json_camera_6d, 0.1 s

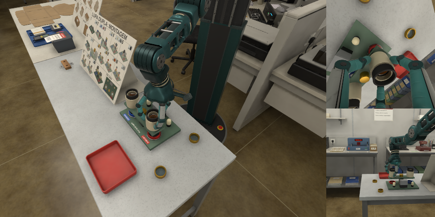R -33 38 632, -19 81 55, -64 32 -70, 50, tips 0 -34 152, 29 17 152, -28 16 152. Base. Camera 588, 1 -69 -73
{"arm": {"position": [-0.033, 0.038, 0.632], "rotation": [0.744, 0.486, -0.458, -0.639, 0.321, -0.698], "gripper": 0.050, "thumb": [0.000, -0.034, 0.152], "index": [0.029, 0.017, 0.152], "middle": [-0.028, 0.016, 0.152]}, "base": [0.000, 0.000, 0.000]}

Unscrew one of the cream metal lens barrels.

{"arm": {"position": [-0.033, 0.038, 0.632], "rotation": [0.977, 0.164, -0.137, -0.201, 0.489, -0.849], "gripper": 0.035, "thumb": [0.000, -0.022, 0.148], "index": [0.010, 0.006, 0.144], "middle": [-0.011, 0.007, 0.145]}, "base": [0.000, 0.000, 0.000]}
